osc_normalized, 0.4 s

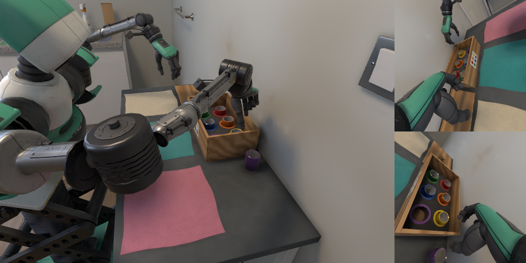R 645 68 933, 26 -4 -97, 26 97 3, 55, tips 15 12 124, 24 82 125, 6 82 126, -10 41 66, -21 39 60. L 393 381 965, 7 8 -99, -77 63 0, 54, tips 15 -12 124, 24 -81 125, 6 -81 125, -10 -41 66, -21 -40 59. Base. Camera 461 -553 1312, 5 82 -56, 100 -5 2

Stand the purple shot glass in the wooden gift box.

[0.042, -0.143, -0.013, 0.011, 0.061, -0.340, -0.15, 0.000, 0.000, 0.000, 0.000, 0.000, 0.000, 0.000, 0.000, 0.000, 0.000, 0.000, 0.000, 0.000, 0.000, 0.000, 0.000, 0.000, 0.000, 0.000, 0.000, 0.000, -0.14, 0.000, 0.000, 0.000, 0.000, 0.000, 0.000, 0.000, 0.000, 0.000, 0.000, 0.000, 0.000, 0.000, 0.000, 0.000, 0.000, 0.000, 0.000]
